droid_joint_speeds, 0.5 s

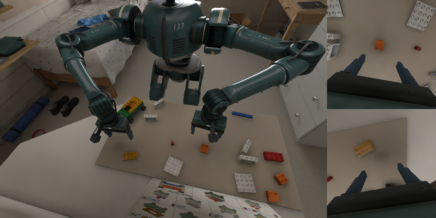R joints 99 20 -111 78 -78 75 45, 527 -92 80, -1 -1 -100, 16 -99 1, 88. L joints 101 57 -108 111 -87 80 51, 427 256 93, 0 0 -100, -3 -100 0, 88. Torso joints 307. Base. Camera 744 225 653, -56 -25 -79, -32 95 -7

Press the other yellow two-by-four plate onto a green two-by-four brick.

[-0.20, -0.48, 0.08, -0.79, 0.02, 0.06, -0.70, 0.20, 0.06, 0.36, -0.08, -0.40, 0.04, 0.03, -0.61, 0.20, -0.003, 0.000, 0.000, 0.000]
